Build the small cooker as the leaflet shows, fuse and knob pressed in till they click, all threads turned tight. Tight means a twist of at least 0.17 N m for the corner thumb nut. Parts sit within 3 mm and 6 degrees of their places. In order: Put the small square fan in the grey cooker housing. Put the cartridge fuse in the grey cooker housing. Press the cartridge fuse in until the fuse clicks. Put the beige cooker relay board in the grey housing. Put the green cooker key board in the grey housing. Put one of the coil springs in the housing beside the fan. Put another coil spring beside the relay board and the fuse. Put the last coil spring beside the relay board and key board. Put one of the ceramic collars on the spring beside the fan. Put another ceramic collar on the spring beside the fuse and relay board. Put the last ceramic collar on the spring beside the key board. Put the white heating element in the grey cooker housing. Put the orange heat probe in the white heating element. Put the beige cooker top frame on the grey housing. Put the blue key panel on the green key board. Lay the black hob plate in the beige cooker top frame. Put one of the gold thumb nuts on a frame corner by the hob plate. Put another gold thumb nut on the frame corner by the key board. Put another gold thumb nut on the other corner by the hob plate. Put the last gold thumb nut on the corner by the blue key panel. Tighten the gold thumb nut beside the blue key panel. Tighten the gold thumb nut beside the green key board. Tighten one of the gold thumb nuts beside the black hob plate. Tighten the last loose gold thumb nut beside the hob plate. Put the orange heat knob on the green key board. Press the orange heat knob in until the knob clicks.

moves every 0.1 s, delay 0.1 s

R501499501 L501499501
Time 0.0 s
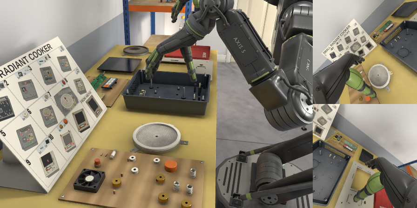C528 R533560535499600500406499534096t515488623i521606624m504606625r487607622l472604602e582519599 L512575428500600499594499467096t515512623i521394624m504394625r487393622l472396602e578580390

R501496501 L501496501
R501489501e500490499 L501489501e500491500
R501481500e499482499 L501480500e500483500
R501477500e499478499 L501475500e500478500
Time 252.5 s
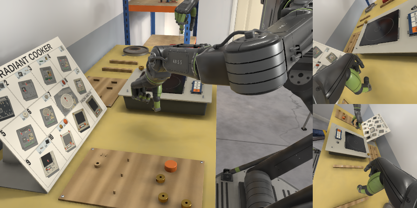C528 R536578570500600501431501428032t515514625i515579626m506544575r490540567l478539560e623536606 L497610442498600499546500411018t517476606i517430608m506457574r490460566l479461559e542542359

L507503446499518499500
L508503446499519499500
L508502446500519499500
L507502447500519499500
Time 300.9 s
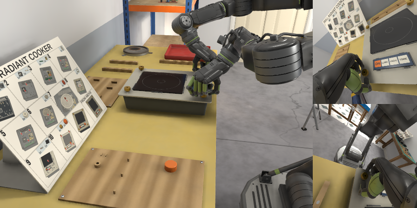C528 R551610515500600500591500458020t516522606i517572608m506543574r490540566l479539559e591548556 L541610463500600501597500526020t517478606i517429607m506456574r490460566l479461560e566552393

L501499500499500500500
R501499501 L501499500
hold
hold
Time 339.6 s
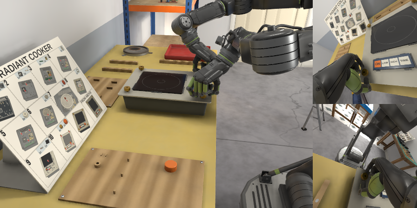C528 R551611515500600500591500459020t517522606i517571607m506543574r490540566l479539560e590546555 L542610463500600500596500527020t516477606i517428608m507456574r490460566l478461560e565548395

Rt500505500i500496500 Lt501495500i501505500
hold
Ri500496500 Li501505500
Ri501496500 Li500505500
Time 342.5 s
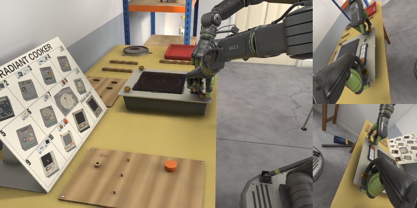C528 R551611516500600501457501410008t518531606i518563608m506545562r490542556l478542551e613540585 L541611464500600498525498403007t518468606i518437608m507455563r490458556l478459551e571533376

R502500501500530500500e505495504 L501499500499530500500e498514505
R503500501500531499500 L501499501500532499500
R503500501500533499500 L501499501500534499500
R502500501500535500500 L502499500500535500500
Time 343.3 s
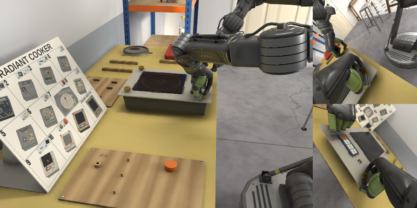C528 R551611517500600500401500484008t518531606i518563608m506545562r490542556l478542551e613543585 L541610464500600498433499425007t517468606i518437608m507455563r490457556l478458551e565546391

R502500500500537500500 L501499499499536500500
R502500500500537500500e478510476 L501499499499536500500e493496537
R502500500500537499500 L501499498499537499500
R501500500500531499500 L501499498499531499500e497496530
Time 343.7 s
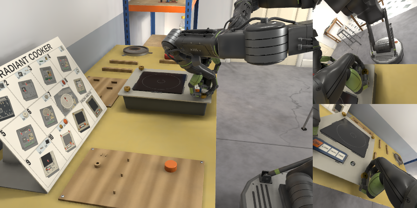C528 R552611517499600500408499538008t518531606i518563608m506545562r490542556l478542551e605548577 L541610464499600498405499470007t517468606i518436608m507455563r490457556l478458551e562545406

R501500500501517500500 L501499498499517500500
Rt499504499i502493497r500501499
hold
hold
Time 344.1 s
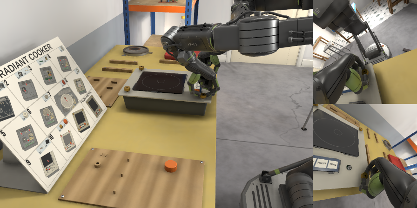C528 R552611517499600501422499563008t518531606i518562608m506545562r490542556l478542551e600551570 L541610464500600498400500499007t516468606i518436608m507455563r490457556l478458551e561544413

Rt499503499i500496498 Lt501497499i501505498
R500500500500498499500t500501500i499499500 L500499498500497501500t500499500i500501500
R500498500500492499500t500498500i499502500 L500498499500491501500t500502500i500498500
R500497500500482500500t500496500i500504500 L500497499501482500500t500504500i500496500
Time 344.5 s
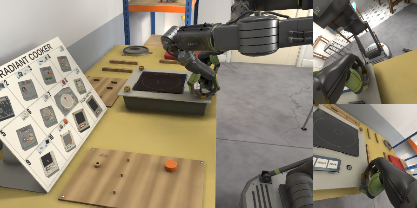C528 R552610517500600501421499561008t518530607i518562608m506545562r490543556l478542551e600550570 L541610464499600497400499496008t516468607i517436609m507455563r490457556l478458551e561544413

R500496500499466500500t499493500i499509500m500499502r500499502l500499501e519487525 L501496499501466501500t499508500i499493499m500500502r500501501l500501501
R500495500499453500500t498492501m500499506r500498504l501497503e527482532 L501495500501452501500t500509501i499492499m500501506r500501502e506497455
R500494500499446500500t499495500l500499504e530482532 L501495500501446501500t500506500i499496499r500502506l501502505e511495449
R500495499499446500500m500500506r500499506l501498504e526481525 L501496499502446501500m500500506r500501504l501501504e514495449
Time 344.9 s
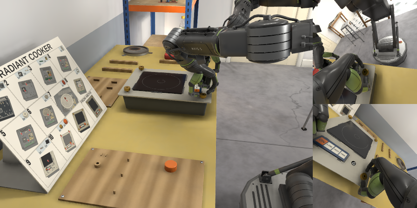C528 R551609517501600501401500511020t517522607i517571608m506544566r490541558l478540553e607546580 L541609464499600497416498445019t516476607i517428608m507456567r490458557l478459552e563544401

R500496499499453501500t500501499m500500506l501499505e517479515 L501497499502453501500i500501500m500500506r500502507l501502504e513495459
R500497499499460501500r500499504l501499504e508479508 L500498500502461501500r500501505l500500504
R499498499499465500500m500500504r500500502l500500503 L500499500501465501500l500500504
R499497500499468500500r500500502 L501499499501467500500r500500502e509485480
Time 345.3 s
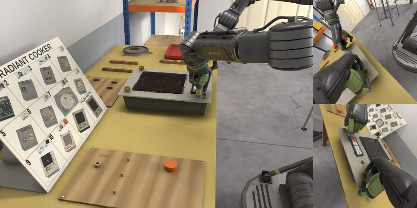C528 R551609516500600501415501448020t517522606i517572608m506544573r490540564l479539558e615537587 L541609464499600498467498405021t516478606i517428608m507456573r490460565l479461558e568541383

R499497499500470501500r500500502l500500501 L501498499501469500500
R499498499500470501500 L501498499501470501500
R500499498500470500500e497522497 L502499499501471501500e504477495
R501499498499471500500 L502499500501472500500e501478501
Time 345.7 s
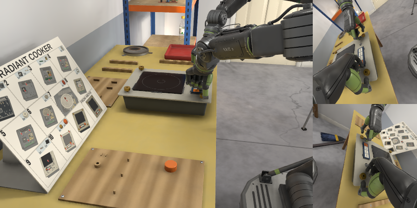C528 R550608516500600502446501416020t517523606i517572608m506544574r490540566l478539559e614534586 L541608463499600498513498401021t516478606i517428608m507456574r490460566l479461560e571534376

R502500499499472500500 L502499500500473499500e502494497
R501499499500473501500 L502499500500474500500e503513493
R501498498500472501500 L502500500500472500500e502525494
R501498498500466500500 L501500499500466500500
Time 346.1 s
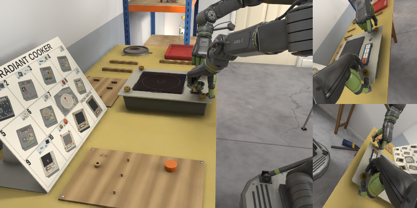C528 R551609516499600501484501401020t517523606i517572608m506544574r490540566l478539559e611542583 L541608464500600498550498414021t516478606i517428608m507456574r490460566l479461560e572531375

R502499498501460500500 L501499499500459501500
R502501499501455500500e472504468 L500499500500454502500
R502503499500449500500 L501502501500449501500
R502504499500446500500 L501504501500446501500
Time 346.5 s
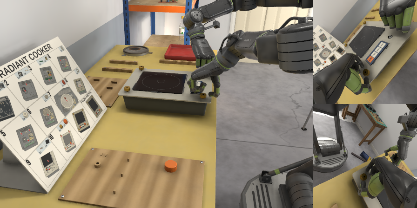C528 R551609515500600501544501410020t517523606i517572608m506544574r490540566l478539559e601546573 L541609463500600499591499459021t516478606i517428608m507456574r490460566l479461560e571540377

R502505499501445500500e471500452 L502504500500445501500
R502503500501457500500 L502503500500457501500
R502500500501479500500 L502501500499479500500
hold
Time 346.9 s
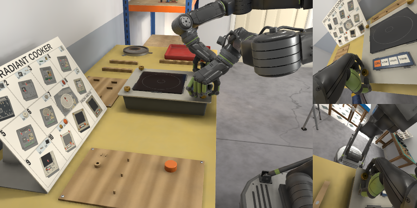C528 R551611515500600500591500458020t517523606i517572608m506544574r490540566l478539559e590546556 L541611463500600500597500526021t516478606i517428608m507456574r490460566l479461560e565548393

hold
hold
Rt500505500i500495500 Lt501495500i501505500
hold
Ri500495500 Li501505500
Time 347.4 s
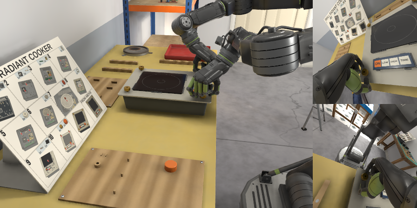C528 R551611515500600501591500459019t517523606i517571608m506544574r490540566l478539559e590546555 L542610463500600499596500527019t516477607i517429608m507456574r490460566l479461560e565548395

Ri500495500 Li500505500
Ri500495500 Lt500499500i500505500
Rt500497500i501495500 Lt500503500i501505500
Rt500496500i501495500 Lt500502499i500501499
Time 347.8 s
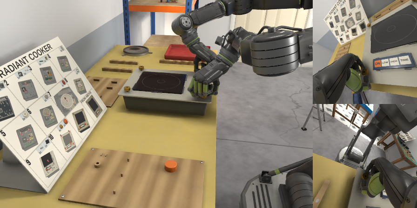C528 R551611515500600501591500459011t517528606i518564608m506544574r490540566l478539559e590546555 L541610463500600499596500527012t517472607i517436608m507456574r490460566l479461560e565548395

Ri501495500 Lt500499499i501503498m500500498r500500498l500500498
Rt500502500i500499499 Lt500497499m500500497r500500497l501500497
Rt500505499i500497498m500500497r500501498l501501498 Lt500496499i500504498m500500497
Rt500505499r500500497 Li500504498m500500497r500500497l501499497
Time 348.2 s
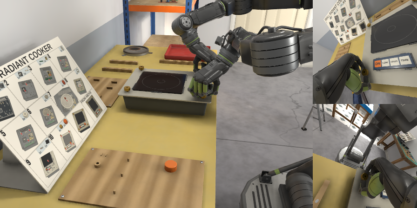C528 R552611515500600501591500459012t517525606i518561609m506544574r490540566l478539559e590546555 L541610463500600499596500527011t517472606i518437608m507456572r490460564l479461558e565548395

Rt501504499i501496498m500500497r500500497l501500497 Lt500498500i500505499m500500497r500500497
Rt501503499i501495498m500500497r500500497l500500498 Li501505499m500500497l500500498
Rm500500497r500500497l500500498 Lm500500497r500500497l500500498
R501499500500504500500t500502499m500500497r500500497l500500498 L502499501500504501500m500500497l500500498
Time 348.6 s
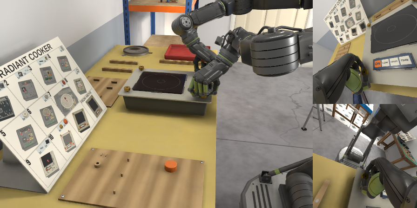C528 R551611515500600501591500459008t518530606i518561608m506544571r490540563l479539556e590546555 L541611463501600499596500527009t517470606i518437608m507456568r491460561l479460555e565548395

R501499501500511501500m500500497r500500497l500501498 L502499501500511501500m500500497r499499498
R500499501500520501500m500500497l500501498 L501499500500521500500l500499499
R500499501500530500500 L501499501500530499500t500499499l500499499e507489475
R500499501499535500500m500501498r500501499l500501498 L501499501500535500500r500498499
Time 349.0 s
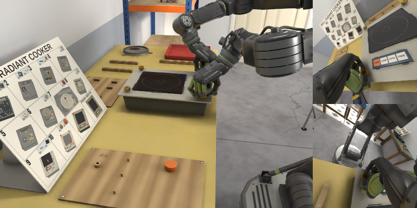C528 R551611515499600501584501445008t517530606i518561608m506544567r490540559l478540554e592547559 L541610463500600499599500511008t517470606i518437608m507456565r490460558l479460553e566547391

R500499501499537500500e517498528 L501499501500537500500m500499500
R500499502500537500500 L501499501500537500500
R500499502500537500500m500500499r500501499 L501499500500537500500
R500499502499537501500 L501499500500537499500e508487484
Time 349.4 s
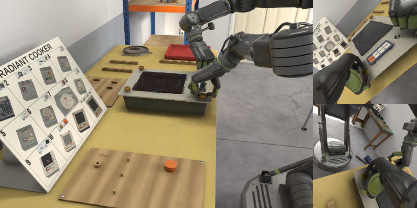C528 R551611515500600501544501410008t517530606i518561608m506545565r490541558l478541552e599546571 L541611463500600499592499460008t518470605i518438608m507455564r490458557l478459552e570543379

R501499502499536501500 L501499500500537499500t500499500
R501499502500535500500 L501499500500535500500e502482494
R501499502500531500500e510495511 L501499500501531500500e499479502
R501499502500529501500e513487513 L501499500500529500500
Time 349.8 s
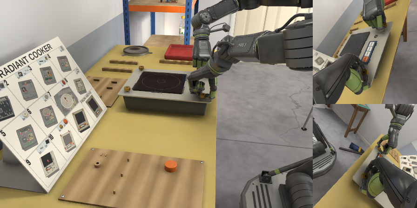C528 R551611516500600501492501400008t517530606i518562608m506545564r490542557l478541552e609545581 L541611464500600498558498419008t518470606i518438608m507455565r490458557l478459552e572536374

R501499502500529501500 L500499500500528500500i501505497
R501499502500528500500 L500499500500528500500
R501500502500528500500 L500499500500529500500
R502500502500529500500e505492504 L500499500500530500500e498512504
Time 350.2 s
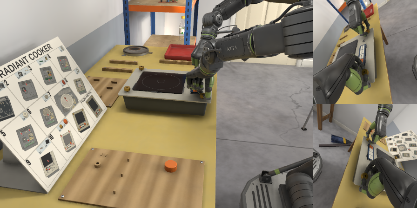C528 R551611516500600501452501412008t518530606i518562608m506545564r490542557l478541552e613539586 L541611464500600498520498402008t518470606i518438608m507455565r490458557l478459552e571533376

R503500502500530500500 L501499500500531500500e495519511
R503500501500532500500 L501499500500532500500
R503500501501534500500 L501499499500534499500
R502500501501535500500 L501498499499535500500
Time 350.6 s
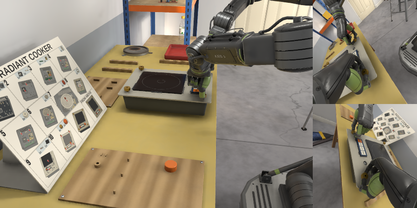C528 R551611516500600500419500442008t518531606i518562608m506545564r490542557l478541552e615538587 L541611464499600498474498403008t518470606i518438608m507455565r490458557l478459552e569541381

R502500501500537500500 L501499500499536500500e488504532
R502500501500537500500 L501499499499537500500
R502500501501537500500 L501499499499537500500
R502500501501537500500 L501499499499537500500
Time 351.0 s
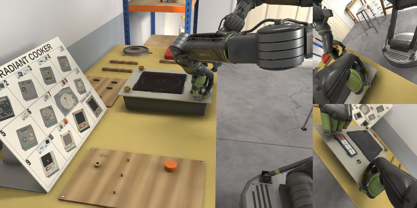C528 R551611516500600500400500491008t518530606i518562608m506545564r490542557l478541552e612544584 L541611464499600498429498430008t518469606i518438608m507455565r490458557l478459552e565544393

R502500500501537500500 L501499499499537499500e493500538
R502500500500537500500 L500499498499536499500t499500499
R502500499500536500500e479508474 L500498498499535500500
R502500499501524500500 L500498498499524500500
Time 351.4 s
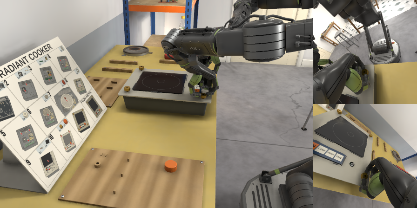C528 R551611517499600500410499545008t517530606i518561608m506545564r490542557l478541552e604549575 L541611464500600498403499477008t518469606i518437608m507455565r490458557l478459552e562545408

R501499499501510499500 L500498499500510500500
hold
hold
hold
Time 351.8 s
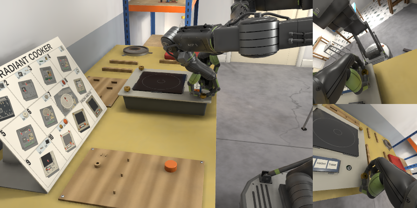C528 R552611517500600501422500563008t517530606i518561608m506545564r490542557l478541552e600550570 L542611464500600498400500499008t517470605i518438608m507455565r490458557l478459552e561545413

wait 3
Rt500501500i500497499 Li500503499
R501499499500498500500t500501500i500499500 L499499499500498501500i500501500
R501498499500492500500t500498500i500502500 L499498499500491501500t500502500i500498500
R500497500500483500500t500495501i500504500 L500496499500482501500t500504500i500496499
R500496500500467500500t499491499i499509499m500500502r500500501l500499501 L500495499501466501500t499508502i499492499m500500502r500501501l500500501e503497469
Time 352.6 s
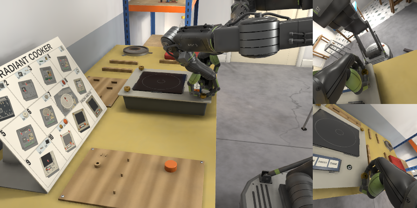C528 R552610516500600501419500559008t517530606i518563609m506545564r490542557l478541552e601550571 L541611464499600498400499494009t517470605i518436609m507455565r490458557l478459552e561545412

R500494500500453500500t500492500i499509499m500499505r500498503l501498503 L500495500501453501500t500506501i499492499m500501505r500500503l500500503e506496457
R500494499499446500500t500496500i499506500m500500506r500499506l500499503 L501495499501446501500i499495500m500501507r500500504l500501503e511497448
R500495499499446500500m500500506l501498503e526481525 L501496500502446501500t500501500m500501506r500501503l500500503e514496449
R499496499499454501500t500501500m500499505r500500504l500499504e517478516 L501496500502453501500m499500504r500500502l501502503e514495458
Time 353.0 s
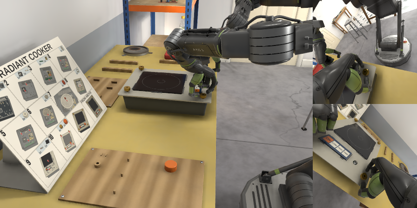C528 R551609516501600501400501501022t517521606i517572608m506544569r490540561l478540554e610544583 L541609464499600497422497437020t517477606i517428607m507456569r490458560l478459555e564543395

R499497499499461501500i500499500l501499504e508480508 L501498500502460500500i500501500m499500503r500500502l501502503e513493467
R499498500499465500500r500500502l500501503 L501499499501464500500r500500502l501501503
R499498500499468500500m500500501r500500502l500500502 L500499499501467501500m500500501r500500502e509486480
R499498500499469501500l500500501 L501499500501469501500r500500502
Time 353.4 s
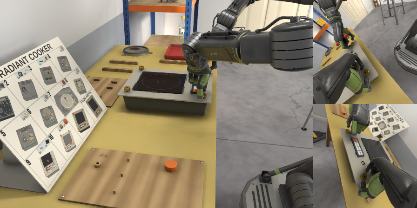C528 R551609516501600501418501443020t517522606i517572608m506543573r490540565l479539559e615536587 L541609464500600498474498404020t517478606i517429607m506456574r490459563l479461558e569540381

R500499499500470501500e498501499 L501499499501471501500l500500501e505479492
R501499499500471500500e497519497 L501499499501471500500r500501501
R501499498500471500500 L502498500500472500500r500501501e502482498
R501499498500472500500 L503498501500473500500e502499497
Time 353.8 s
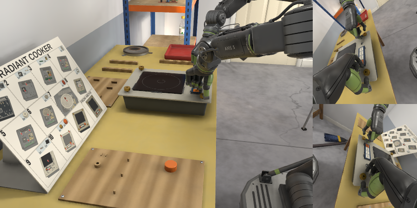C528 R551608516500600501451501413020t517522606i517571608m506543574r490540566l479539560e613538586 L541609463499600498518498402020t517478606i517429607m506456574r490459565l479461560e571531376

R502499498500472500500 L503500500500473500500e503514493
R501498498500471500500 L501499499501471500500
R501499499500466500500 L501500499500466500500
R501500499500462500500 L501500499500461501500
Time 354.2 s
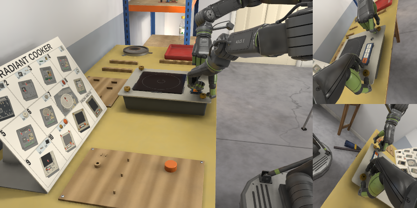C528 R551608516500600501490501400020t517522606i517571608m506543574r490540566l479539560e609543582 L541608464500600498556498417020t517478606i517429607m506456574r490460566l479461560e572533374

R501500499500457501500e473504470 L500499500500457501500
R502502498501451501500 L501501500500451501500
R502503499501447500500 L502504500500447501500e483517539
R502504499501445500500 L502504501500445501500e483516546
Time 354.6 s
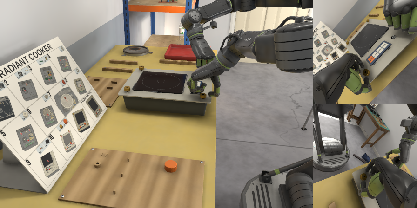C528 R551609515499600501552501414020t517522606i517571608m506543574r490540566l479539560e598546569 L541609463501600499594499467020t517478606i517429607m506456574r490460566l479461560e569541380

R502504500501456500500 L501503501500455501500e487512542
R502501500501477500500 L502501501499476501500
R502499501501493500500
hold
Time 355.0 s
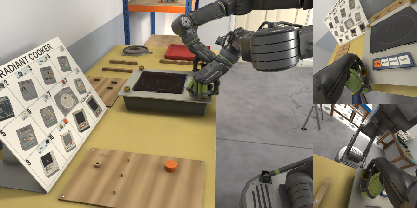C528 R551611515500600501591500459020t517522606i517571608m506543574r490540566l479539560e590547555 L541611463500600500596500527020t517478606i517429607m506456574r490460566l479461560e564546395

hold
Rt501505500i501495499 Lt501495500i501505500
hold
Ri501495500 Li501505500
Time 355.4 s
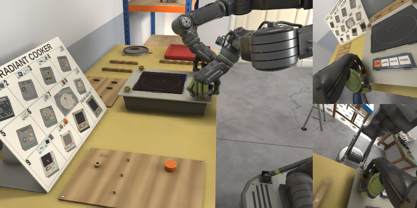C528 R551611515500600501591501459019t517523606i517570608m506543574r490540566l479539560e590547555 L542611463500600499596500527019t517477606i517430607m506456574r490460566l479461560e564546396

Rt500502500i500495500 Lt500498500i500505500
Ri500495500 Li500505500
Rt500502500i500495500 Lt500498500i500505500
Rt500503500i500495500 Lt500497500i500499500
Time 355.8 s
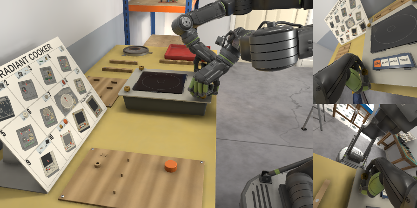C528 R551611515500600501591501459011t517528606i518564608m506543574r490540566l479539560e590547555 L542611463500600499596500527011t517472606i518436608m506456574r490460566l479461560e564546396

R501499500t500504500i500501500 Lt500496500i500499500
Rt500500499i500499499 Lt500496500
Rt501502499i501496498m500500498r500500498l500501498
Rm500500497r500500497l501500497 Lt500500499i500503499
Rt500503499m500500497l501500497 Lt501499498i501505498m500500497r500500497l500500497
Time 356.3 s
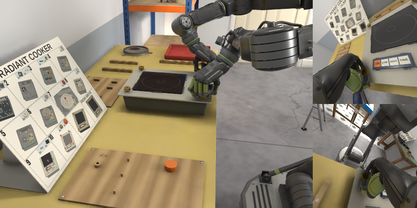C528 R551611515500600501591501459008t518529606i518562608m506543573r490540565l479539559e590547555 L542611463500600499596500527008t517469607i518435608m506456574r490460566l479461560e564546396

R501499500500503500500t500503499i501495499m500500497r500500497l501501497 L500499499500503500500l501500497
R501499500500511500500m500500497r500500497l500500498 L501499500500511500500t501497499m500500497r500500497
R501499500500520501500m500500497l500500498 L501498500500520500500m500500497r500500497l501499497
R500499501500528501500m500500497r500500497l500500498e512500522 L501498500500528500500i500504499m500500497
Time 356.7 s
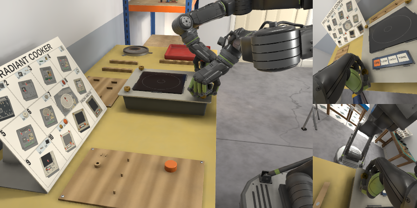C528 R551611515500600501586501450007t518530607i519561608m507543569r491540561l479540555e591547557 L541611463500600499599500517008t518469606i518437608m506456571r490460563l479461557e564545394

R500500501499533500500 L500499500500533499500t499497499m500500497r500500497
R500500501499535500500m500500497l500501498 L500499500500535499500m500500497r500499497l500500498
R500500502500536500500i500495497m500501498r499501498e519500528 L500499500500536500500t499497499m500500497e511488475
R501499502500536500500 L500499500500536500500l500499498
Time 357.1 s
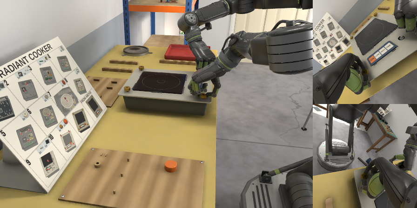C528 R551611515500600501553501415007t516530607i519561609m507543566r491540559l479540553e597548567 L541611463500600498595499468007t518469606i518437608m506456567r491459559l479460554e568542383

R501499502499536501500 L500499500500535500500m500499498r499499499
R500499501499536501500m500500499r500502499l500501500e522495525 L501499500500535499500l500499499
R501500502500534500500 L501499500500534499500
R503500501500531500500e509496511 L500499500501532500500e500481501
